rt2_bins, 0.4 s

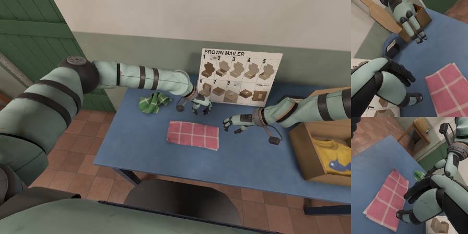R 399 -173 183, 6 6 -100, 21 97 7, 24, tips 13 21 105, 18 57 105, 3 58 105. L 468 -43 186, 2 -3 -100, -22 98 -3, 24, tips 13 -21 105, 18 -58 106, 3 -58 105. Base. Head 9 54. Camera 75 9 705, 56 9 -82, 15 -99 0

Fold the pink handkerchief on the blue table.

0 134 128 141 118 137 163 178 128 128 128 128 128 128 128 128 128 141 94 138 132 132 92 179 128 128 128 128 128 128 128 128 128 128 128 128 128 128
